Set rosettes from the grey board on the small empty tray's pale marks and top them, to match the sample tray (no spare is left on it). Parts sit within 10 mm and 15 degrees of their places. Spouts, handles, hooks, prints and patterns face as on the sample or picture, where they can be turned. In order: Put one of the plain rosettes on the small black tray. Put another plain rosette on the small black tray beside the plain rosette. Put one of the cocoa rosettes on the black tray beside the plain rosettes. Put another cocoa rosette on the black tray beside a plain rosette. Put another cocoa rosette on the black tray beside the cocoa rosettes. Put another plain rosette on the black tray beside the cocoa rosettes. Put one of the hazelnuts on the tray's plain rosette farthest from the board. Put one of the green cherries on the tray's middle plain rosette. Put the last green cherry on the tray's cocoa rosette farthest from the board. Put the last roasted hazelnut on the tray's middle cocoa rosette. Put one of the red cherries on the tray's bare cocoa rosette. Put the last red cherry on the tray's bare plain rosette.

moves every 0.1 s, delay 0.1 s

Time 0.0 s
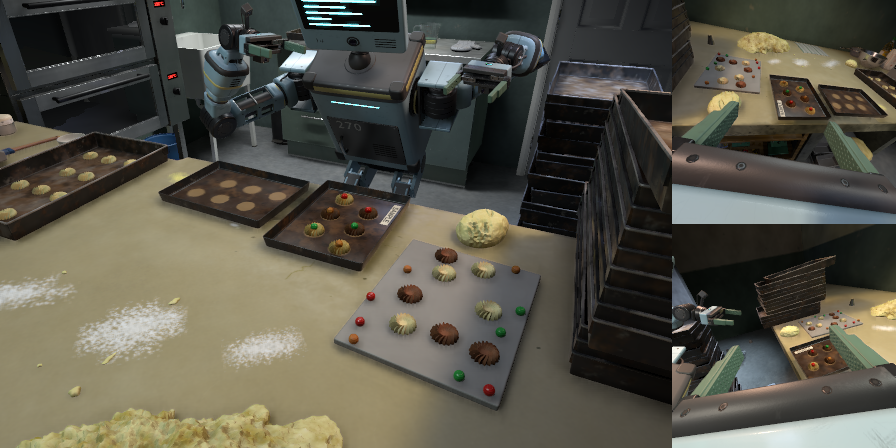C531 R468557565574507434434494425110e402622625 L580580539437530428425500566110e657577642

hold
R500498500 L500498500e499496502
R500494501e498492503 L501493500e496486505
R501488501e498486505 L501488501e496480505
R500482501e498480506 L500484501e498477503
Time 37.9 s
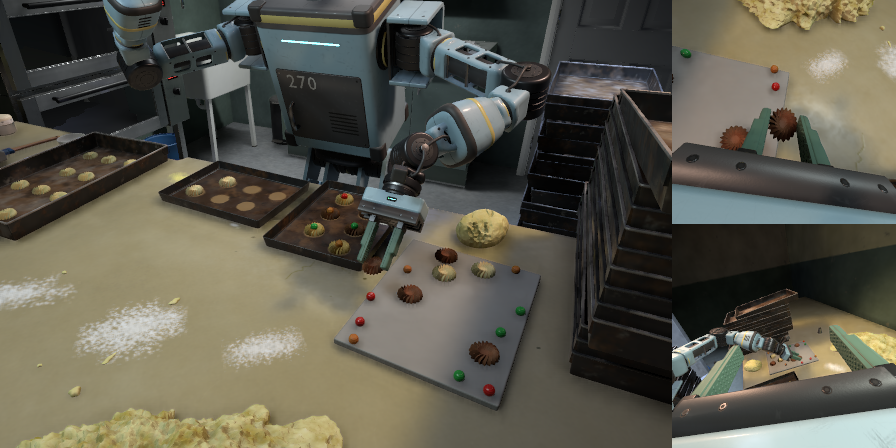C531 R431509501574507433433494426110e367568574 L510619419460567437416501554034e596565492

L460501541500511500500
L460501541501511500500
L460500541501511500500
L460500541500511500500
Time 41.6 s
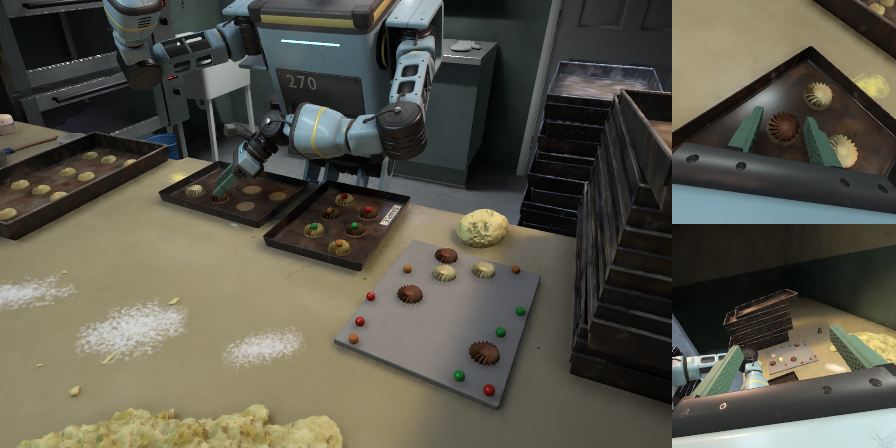C531 R431509501574507433433494426110e367568575 L426626509427567486482500598052e537580483

L535481468501490499500
L539487464501489500500
L540493462500489500500
L540498462500489499500
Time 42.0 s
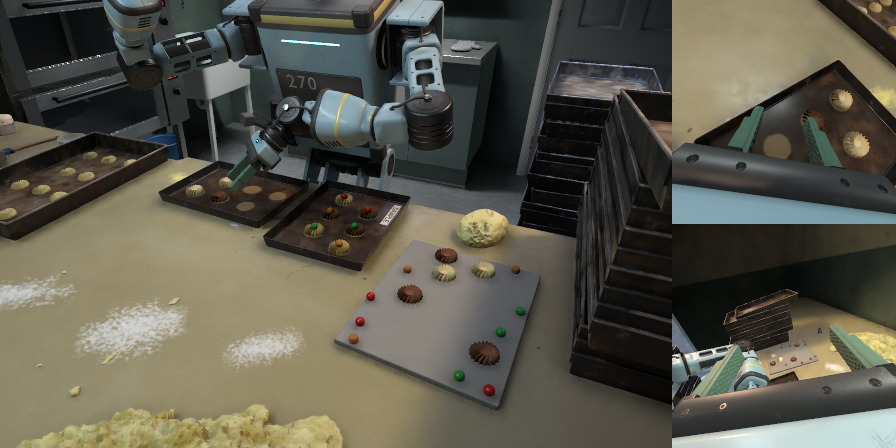C531 R431509501574507433433494426110e367568575 L442619494430567476467500594052e554575480

L540500463500489500500
L541500463500489500500
L541500463500489499500
L541500462500488499500
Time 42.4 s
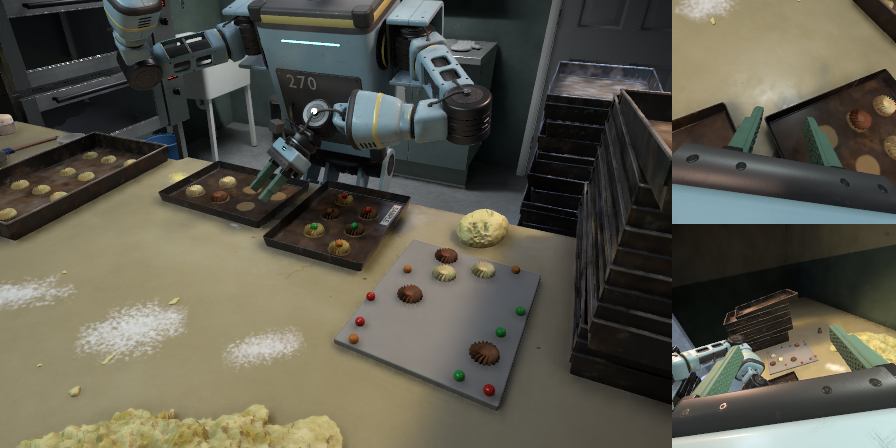C531 R431509501574507433433494426110e367568575 L460619478436568464451500587052e572572482

L541500462501488500500
L541500462501489500500
L541500462500489500500
L541500463500488500500
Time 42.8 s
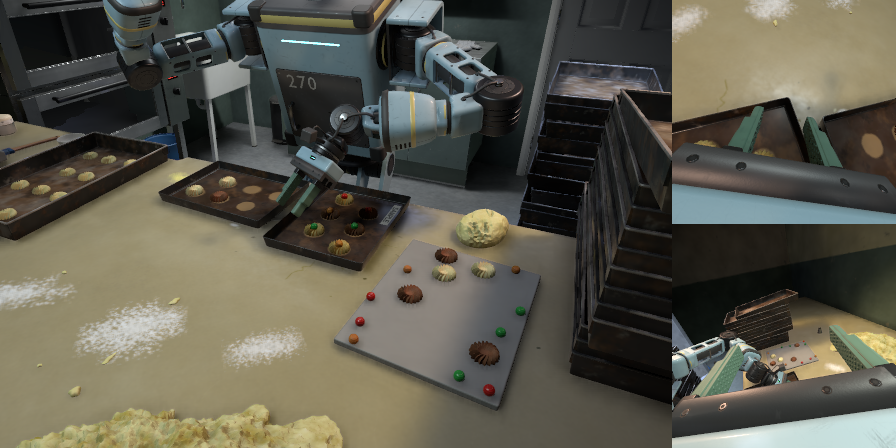C531 R431509501574507433433494426110e367568575 L478619461443568454437499578052e587569487

L541500463500488499500
L541500462500489499500
L541500462500489500500
L541500463500489500500
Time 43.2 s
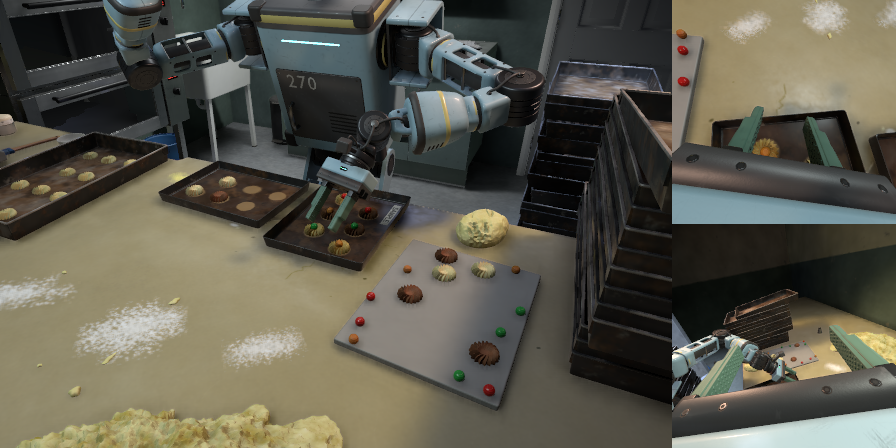C531 R431509501574507433433494426110e367568575 L496619444452569445424499565052e597567492

L541500463500488499500
L541500463500488499500
L541502463500489500500
L541505463500489500500e506495504
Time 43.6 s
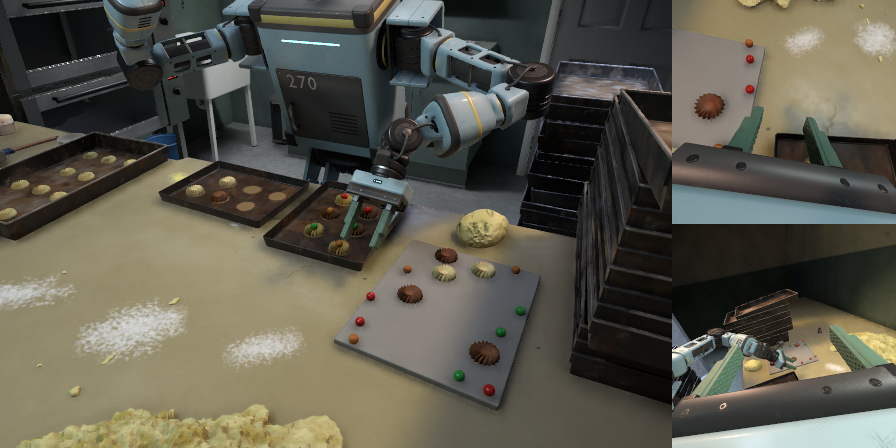C531 R431509501574507433433494426110e367568575 L513619427463569438414500551052e602565496

L537508467500489500500
L530509473500491500500
L522510481500494499500
L515507487500496499500
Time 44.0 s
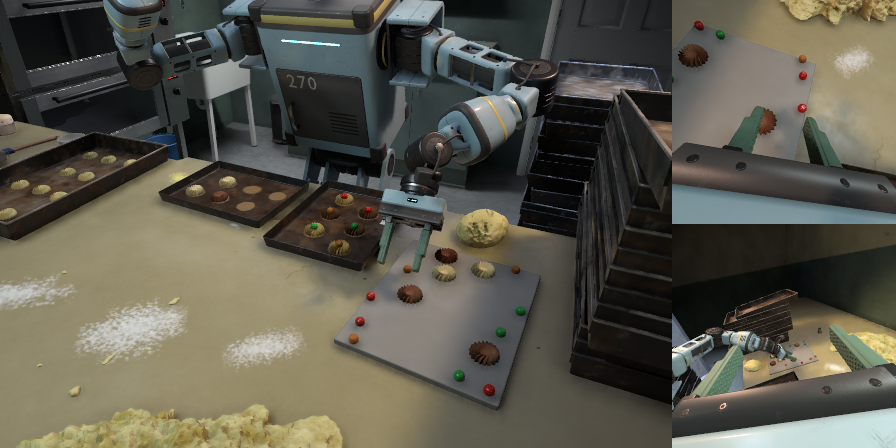C531 R431509501574507433433494426110e367568575 L528622414472569434408500538052e602565496

L508505493
L503502498
hold
hold
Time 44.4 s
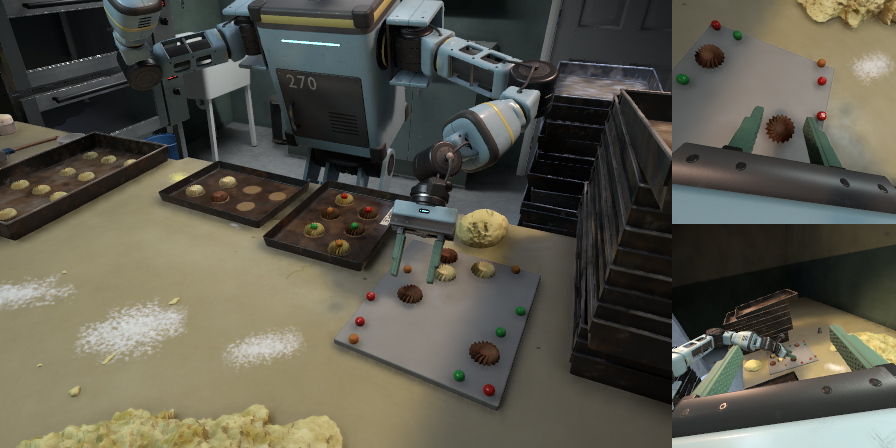C531 R431509501574507433433494426110e367568575 L531624411474570433407500536052e602565496

hold
L499507498500499500500
L498513498
L497516499
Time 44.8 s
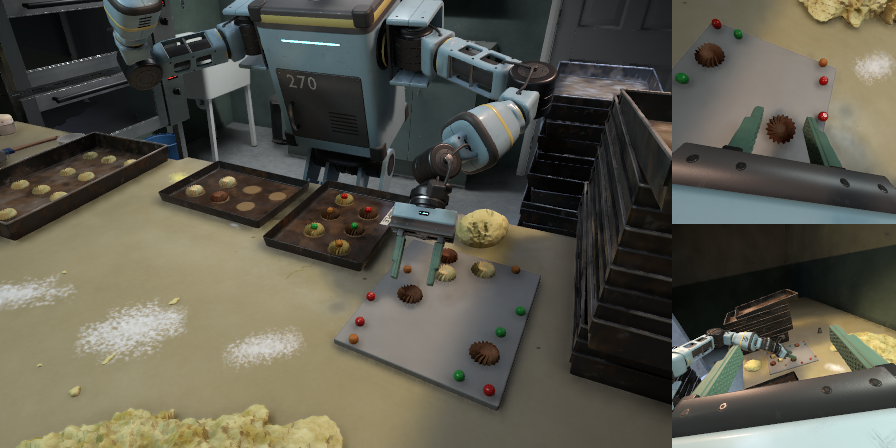C531 R431509501574507433433494426110e367568575 L531627410475570433406500535052e601566495

L499516499500500500497
L500512499500500500496
L500507500
L500503500500500500497
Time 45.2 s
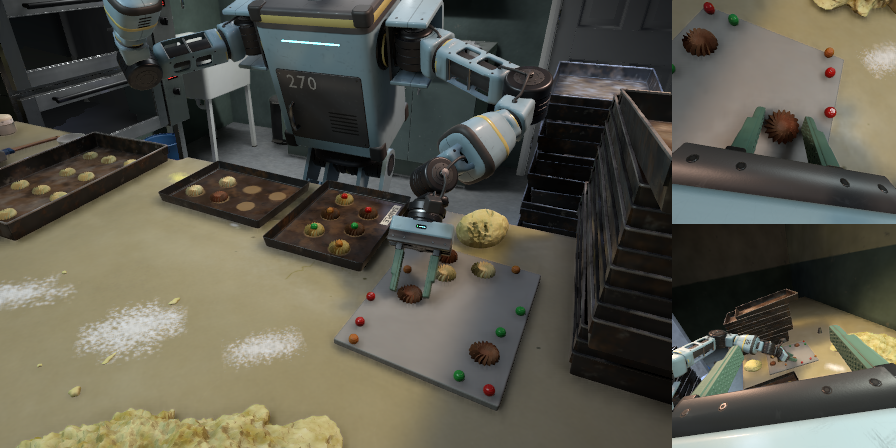C531 R431509501574507433433494426110e367568575 L531632410475570433406500535048e600568495

hold
L500500500500500500497
hold
L500500500500500500497
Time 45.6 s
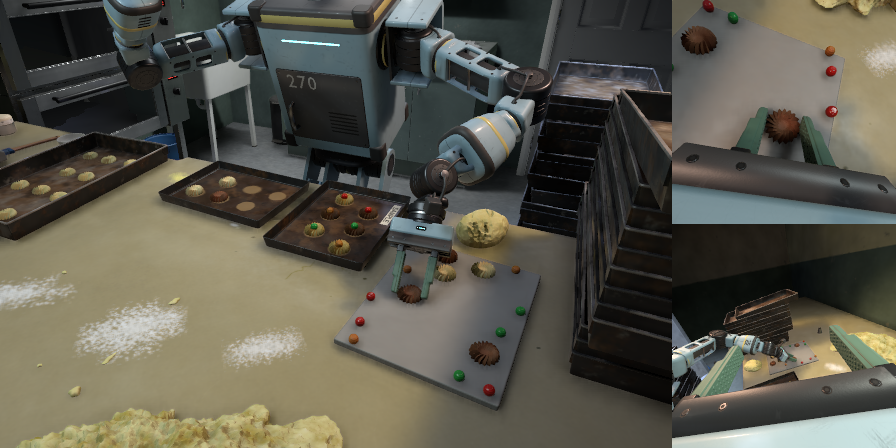C531 R431509501574507433433494426110e367568575 L531632410475570433406500535042e599568495

hold
hold
hold
L500495500500500500497
L499488501500500500496
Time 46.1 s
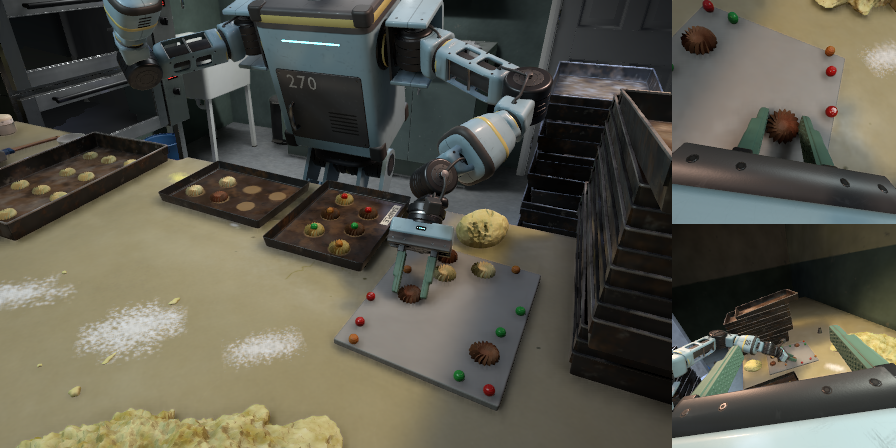C531 R431509501574507433433494426110e367568575 L531632410475570433406500535039e600568495

L495481506500502500508
L488477514500504500500
L479478526500506500508
L471481536500510500500
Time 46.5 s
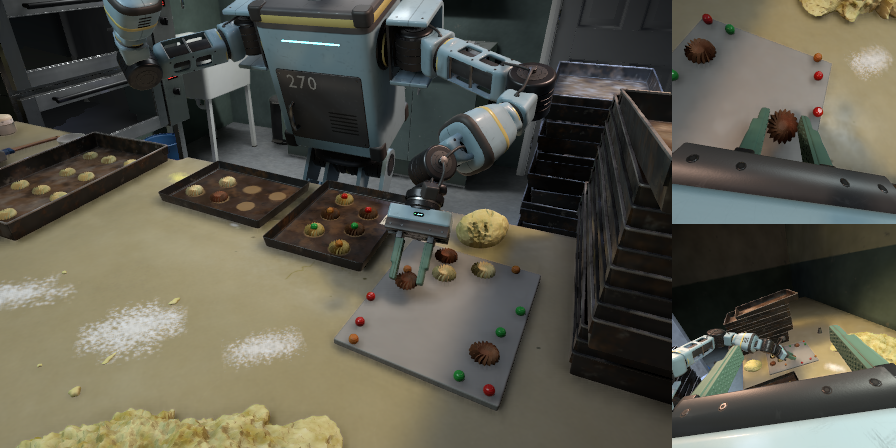C531 R431509501574507433433494426110e367568575 L527624415472570434408500539037e602565496

L466487541500512501500
L465493543500512501500
L464498544500512500500e497499497
L464500544500512500500
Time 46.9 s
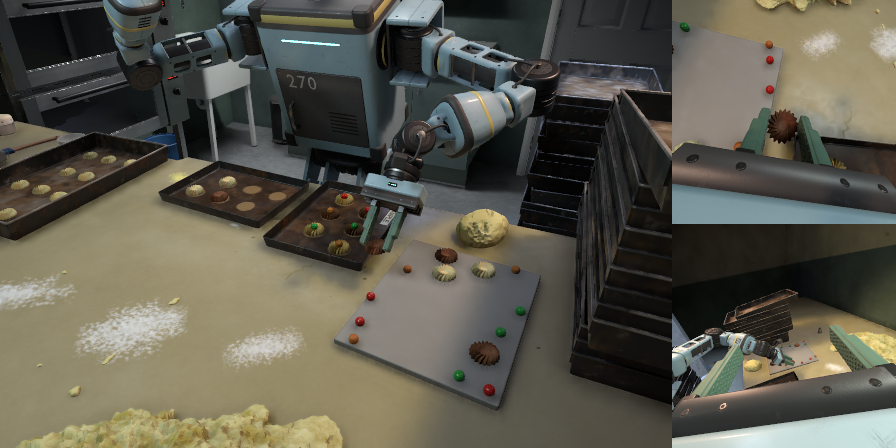C531 R431509501574507433433494426110e367568574 L513619433461569439416500554036e603564497

L464500544500512500500
L465501544501512500500
L465501543501512500500
L464500544500512500500
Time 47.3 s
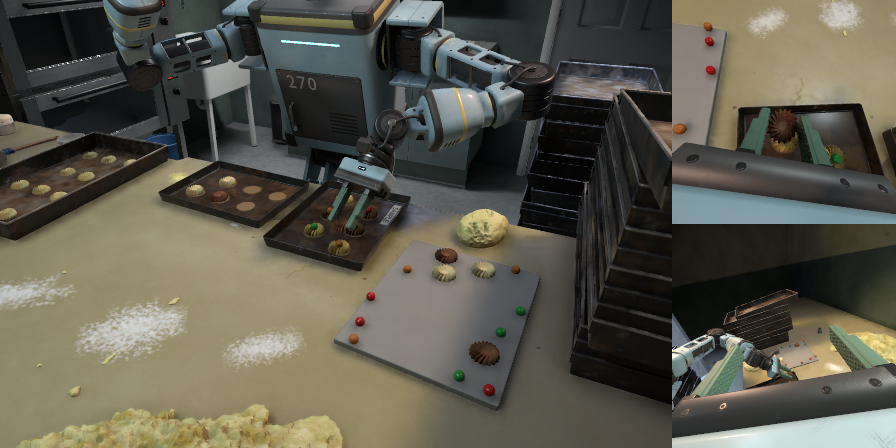C531 R431508501574507433433494426110e367568574 L497619453451570448427500569036e598567494

L464500544500512500500
L464500545500512500500
L464500545500512500500e473507487
L465500544500512500500e470508487
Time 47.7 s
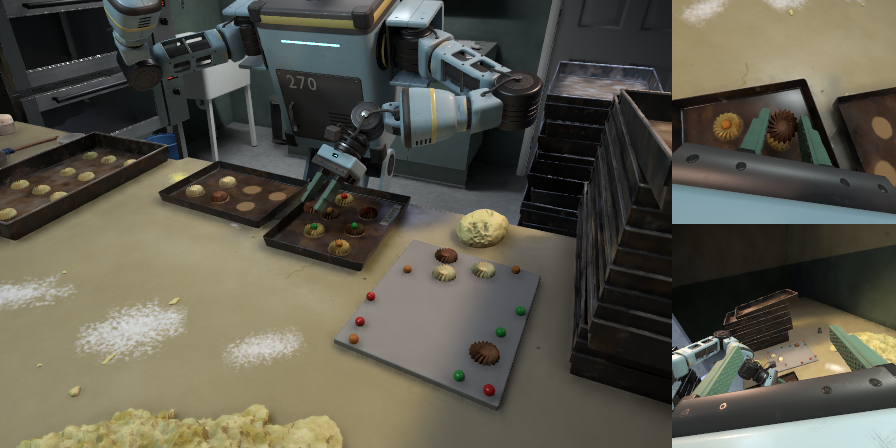C531 R431509501574507433433494426110e367568575 L482619473442569457441500581036e588571488

L465500544500512500500e467509487
L465502545501512500500e464510487
L464499544500512501500
L465501544500512500500
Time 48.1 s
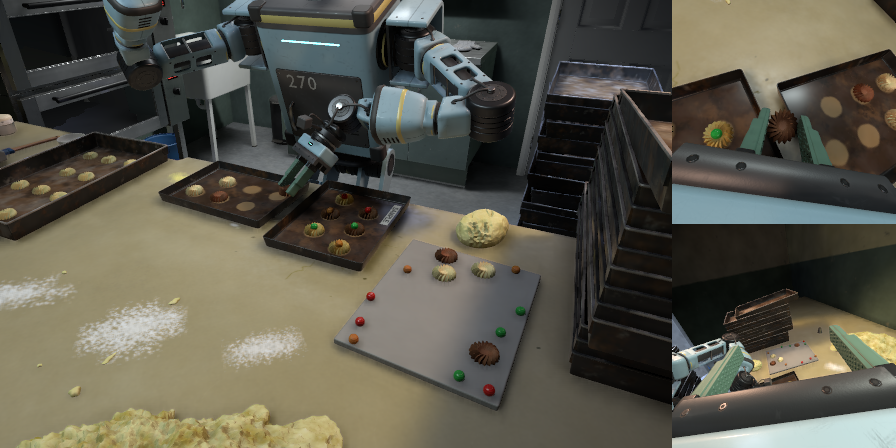C531 R431509501574507433433494426110e367568574 L466619493435569469457500590036e572575483

L465503544500512500500
L466506543500511500500
L468511540501511500500
L472515536501510500500
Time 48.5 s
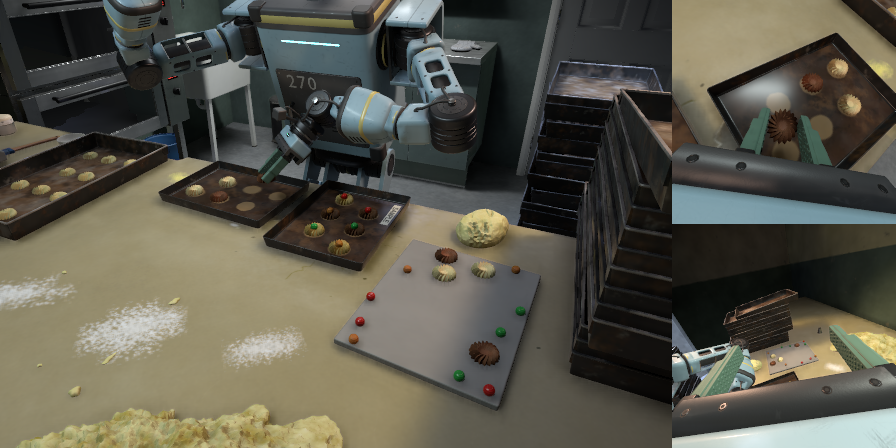C531 R431509501574507433433494426110e367568574 L451621512431569481473500596036e553580482

L479519528500508500500
L484521521500506501500
L491520512500503501500
L497518505500501500500
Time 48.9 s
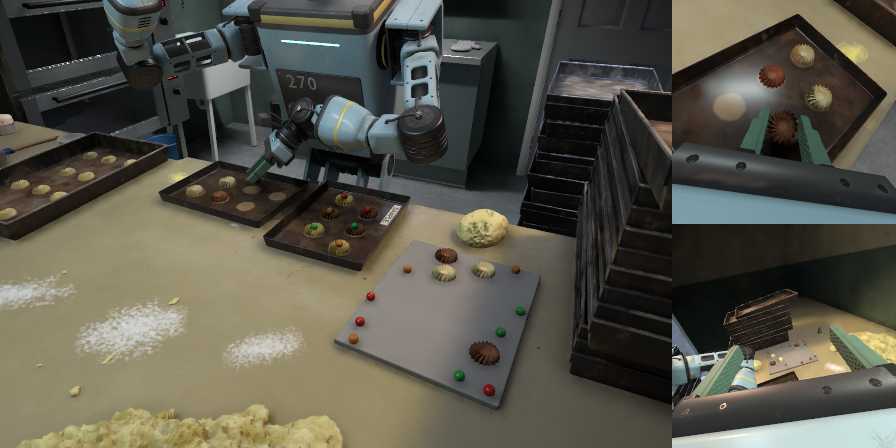C531 R431509501574507433433494426110e367568574 L442629523429569489484499599036e544587484

L499512501
L500507500
hold
hold
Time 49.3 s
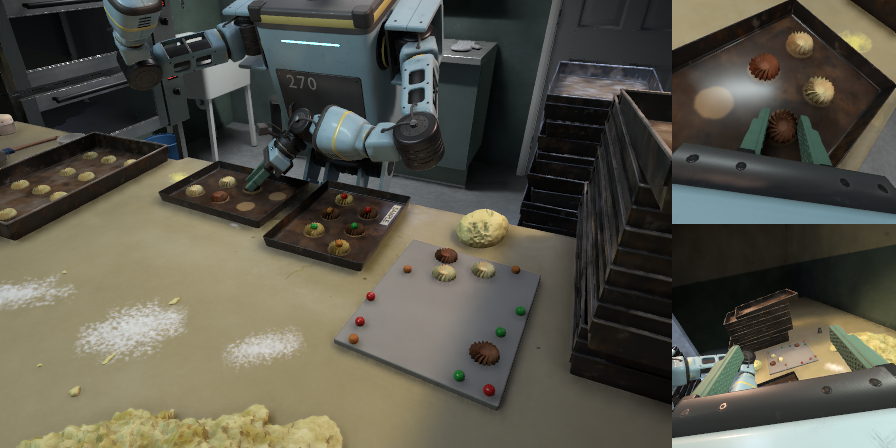C531 R431509501574507433433494426110e367568574 L442634524429569489484499599036e544589485

L500500500
hold
L500500500500500500516
hold
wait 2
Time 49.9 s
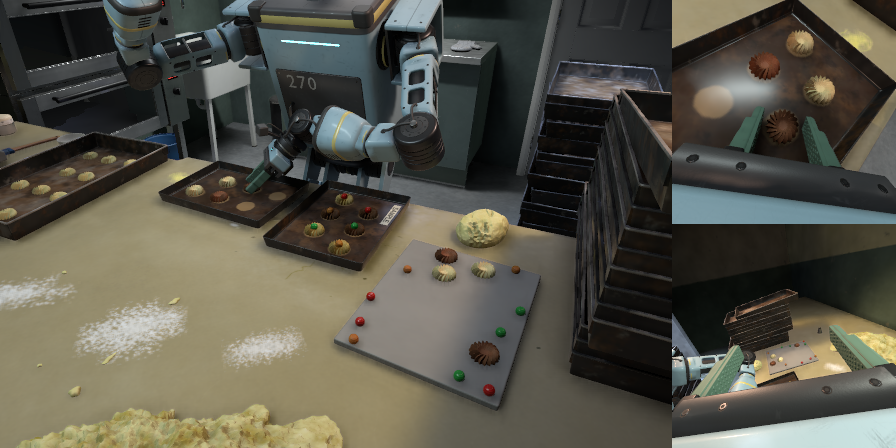C531 R431509501574507433433494426110e367568574 L442634524429569489484499599052e544589485

hold
L500495500
L501489499
L504481495500498500500
L509475488500497500500
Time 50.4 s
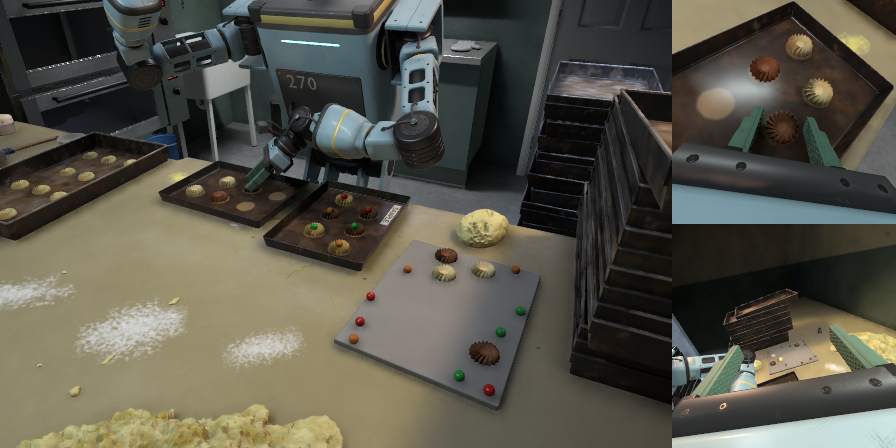C531 R431509501574507433433494426110e367568574 L442631523429569489484500599052e544587484

L518474476500494500500
L527477465500491500500
L532484459499490500500
L534490456499489500500
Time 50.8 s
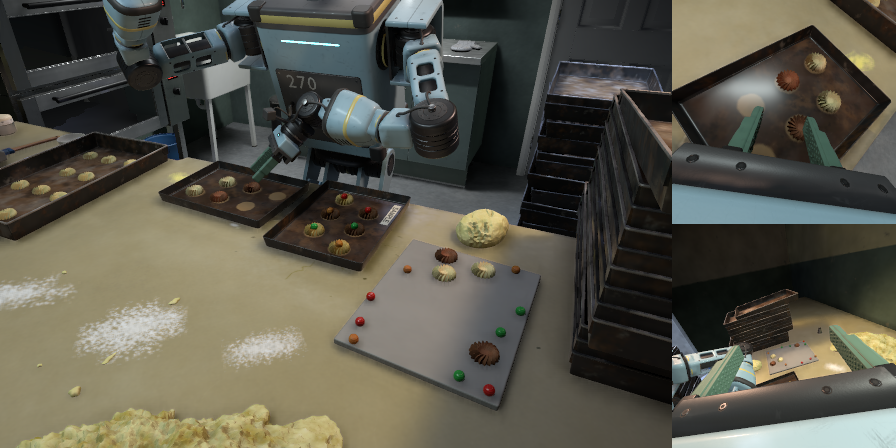C531 R431509501574507433433494426110e367568574 L451620512430569481473500596052e558578481

L534496456500488500500
L534499455500488500500
L535500455500489500500
L535500455500489500500
